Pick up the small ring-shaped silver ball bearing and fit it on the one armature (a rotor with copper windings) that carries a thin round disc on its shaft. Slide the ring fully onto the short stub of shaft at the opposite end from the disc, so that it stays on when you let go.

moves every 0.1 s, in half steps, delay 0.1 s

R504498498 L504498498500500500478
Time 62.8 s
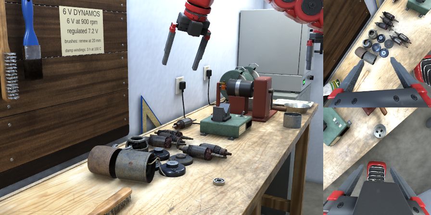C513 R664541605500600500597500525080e705478580 L514527495475592531596519522080e575481459

R504498498 L498510498496506504500
L490530497489516507500
L479562494479528514500e497534526
L473590493470540519500e498552538
L473598495466544522500e501574552
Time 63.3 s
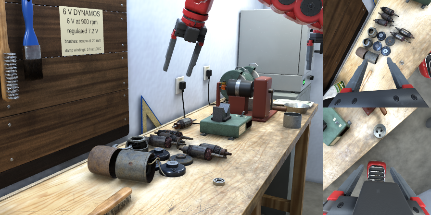C513 R664541605500600500597500525080e705478580 L511534495473592527596525511058e575483460

L479582494470540519500e504586564
L489566491474532517500e509590571
L495558490477526514500e513584573
L501558490475526515500e520580582
L511564489473530515500e528582596
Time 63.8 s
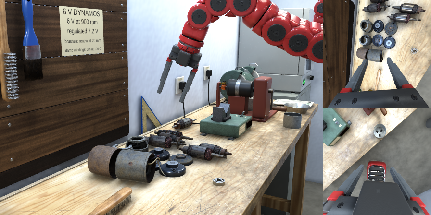C513 R664541605500600500597500525080e705478580 L507550494467593517591536480058e576500472

L519568486469534515500e537584607
L537576484463540516500e551586624
L556586482457544516500
L578592480453548515500
L592592477451548515500
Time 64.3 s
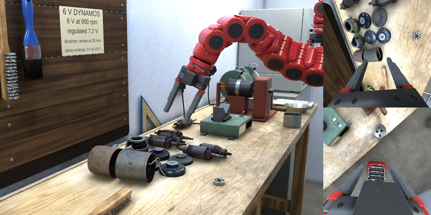C513 R663541605501600500597500525080e705478580 L514568491457590505573538443058e589520499

L600590476449550515500
L604590477449550515500e616624573
L608594479447550513500
L609590481447550513500
L599578484449550515500e643594524
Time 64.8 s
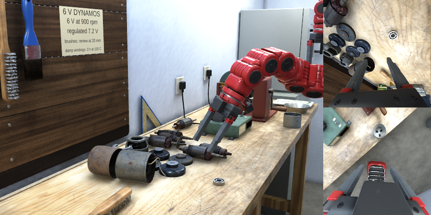C513 R664541605501600500597500525080e705478580 L532586487449585493547521414058e607536513

L585568485459540510500e624564516
L563550488471528507500e591540509
L540534494480518504500
L520516496
hold
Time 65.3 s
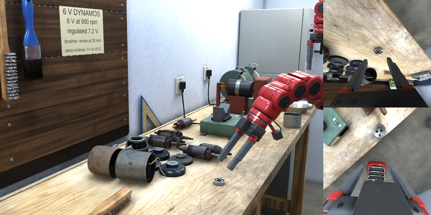C513 R664541605500600500597500525080e705478580 L547599485440579486523500403058e632551516

hold
L502498498500500500500
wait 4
L502496498
L504494498
hold
hold
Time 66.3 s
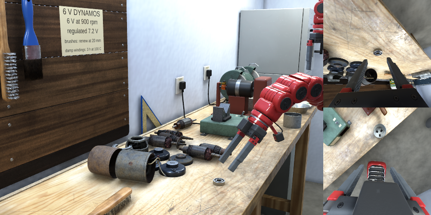C513 R664541605500600500597500525080e705478580 L548599485440579486523500403058e633552516

hold
L491514495500500500492
L483528490
L476540486
L476542486
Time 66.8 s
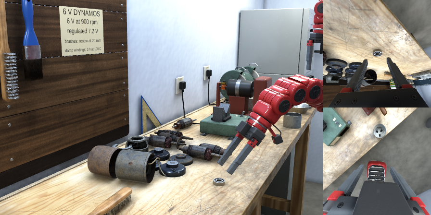C513 R664541605500600500597500525080e705478580 L546602484440579486523500403051e632552515

L481536488
L487530493
L494520497
L496512496
hold
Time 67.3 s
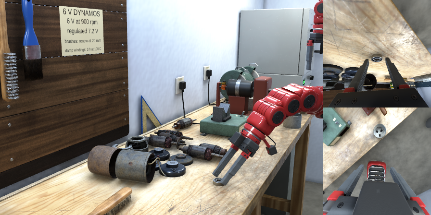C513 R664541605500600500597500525080e705478580 L542609482440579486523500403050e629556512

hold
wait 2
L502498498500500500460
L502498498500500500460
L502498498500500500460
L502498500500500502463
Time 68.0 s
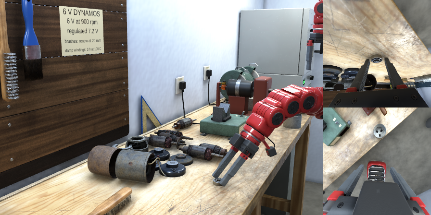C513 R664541605500600500597500525080e705478580 L542610482440579486523500403037e628557511

hold
hold
hold
hold
L498486500502500500500
L493464507506500503500
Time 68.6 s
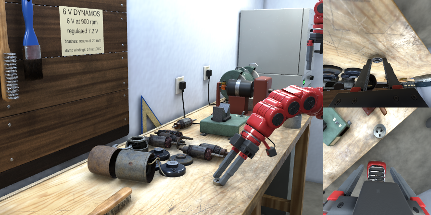C513 R664541605500600500597500525080e705478580 L542610482440579486523500403033e629557511

L478436522517496512500
L456416543535490525500
L436404563550486535500e487470511
L425402576558484540500e490484505
L422402580563484544500e494498501
